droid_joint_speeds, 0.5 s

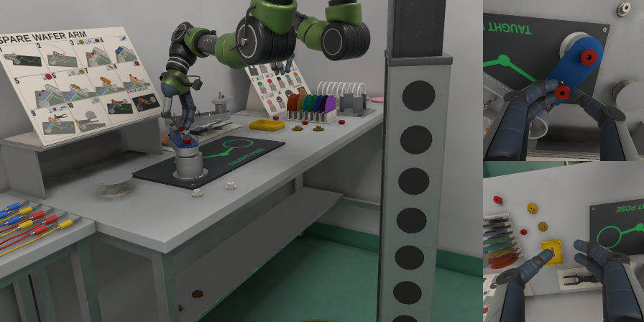R joints 41 -14 131 -38 -100 -121, 258 -462 229, 0 0 -100, 37 93 0, 32, tips 0 -25 145, 12 24 147, -12 24 147. L joints -41 17 79 -39 -107 -78, 480 -37 132, 0 0 -100, 36 93 0, 16, tips 0 17 144, 12 -16 146, -12 -16 146. Torso joints 816. Base. Camera -12 1098 403, 26 -92 -30, -97 -25 -6

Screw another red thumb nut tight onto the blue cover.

[0.00, 0.00, 0.00, 0.00, 0.00, 0.00, 0.75, 0.000, 0.000, 0.000, 0.000, 0.000, 0.000, 0.000, 0.000, 0.000, 0.00, 0.00, -0.06, 0.01, 0.03, 0.04, 0.99, 0.000, 0.000, 0.000, 0.000, 0.000, 0.000, 0.000, 0.000, 0.000, 0.000, 0.000, 0.000, 0.000]
